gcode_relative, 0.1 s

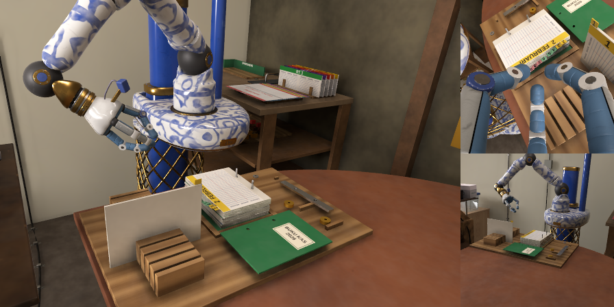R 335 -259 224, 30 77 -56, 51 -62 -59, 21, tips 0 -18 147, 16 9 147, -16 9 146. Base. Camera 1072 -517 524, -77 51 -39, 53 84 6

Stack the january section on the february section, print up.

G91 G1 X10.7 Y-9.5 Z0.9 A-4.7 B-1.0 C5.3 S20.3
